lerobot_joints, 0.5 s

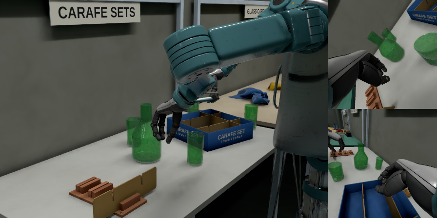R joints 111 30 -147 95 51 16 84, 491 -90 163, -22 47 -85, 82 56 11, 15, tips 14 31 124, 21 62 125, 4 62 125. L joints 79 70 -107 133 20 -63 76, 407 281 126, 7 13 -99, -99 13 -6, 13, tips 15 -33 125, 21 -61 126, 4 -60 125. Torso joints 380. Base. Camera -238 1151 506, 58 -77 -26, -80 -60 1
{"right_j1.pos": 111.0, "right_j2.pos": 30.3, "right_j3.pos": -147.4, "right_j4.pos": 94.8, "right_j5.pos": 50.9, "right_j6.pos": 15.7, "right_j7.pos": 84.4, "right_grip.pos": 16, "right_thumb_x.pos": 14.5, "right_thumb_y.pos": 31.4, "right_thumb_z.pos": 123.8, "right_index_x.pos": 21.3, "right_index_y.pos": 61.9, "right_index_z.pos": 125.2, "right_middle_x.pos": 3.9, "right_middle_y.pos": 62.0, "right_middle_z.pos": 124.8, "left_j1.pos": 79.2, "left_j2.pos": 69.8, "left_j3.pos": -107.4, "left_j4.pos": 132.7, "left_j5.pos": 19.8, "left_j6.pos": -63.4, "left_j7.pos": 76.1, "left_grip.pos": 13, "left_thumb_x.pos": 15.2, "left_thumb_y.pos": -32.9, "left_thumb_z.pos": 124.5, "left_index_x.pos": 21.2, "left_index_y.pos": -61.0, "left_index_z.pos": 125.6, "left_middle_x.pos": 3.8, "left_middle_y.pos": -60.2, "left_middle_z.pos": 124.8, "t1.pos": 379.8, "forward.pos": 0.0, "left.pos": 0.0, "turn_left.pos": 0.0}

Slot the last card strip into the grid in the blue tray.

{"right_j1.pos": 106.8, "right_j2.pos": 30.8, "right_j3.pos": -139.3, "right_j4.pos": 92.1, "right_j5.pos": 43.8, "right_j6.pos": 15.9, "right_j7.pos": 111.7, "right_grip.pos": 16, "right_thumb_x.pos": 14.5, "right_thumb_y.pos": 31.5, "right_thumb_z.pos": 123.8, "right_index_x.pos": 21.8, "right_index_y.pos": 61.8, "right_index_z.pos": 125.2, "right_middle_x.pos": 4.0, "right_middle_y.pos": 61.6, "right_middle_z.pos": 124.8, "left_j1.pos": 79.0, "left_j2.pos": 86.5, "left_j3.pos": -109.9, "left_j4.pos": 129.0, "left_j5.pos": 17.1, "left_j6.pos": -52.4, "left_j7.pos": 66.8, "left_grip.pos": 13, "left_thumb_x.pos": 15.4, "left_thumb_y.pos": -32.9, "left_thumb_z.pos": 123.8, "left_index_x.pos": 21.2, "left_index_y.pos": -61.2, "left_index_z.pos": 125.2, "left_middle_x.pos": 3.9, "left_middle_y.pos": -59.5, "left_middle_z.pos": 124.8, "t1.pos": 380.3, "forward.pos": -0.1, "left.pos": 0.2, "turn_left.pos": 0.0}
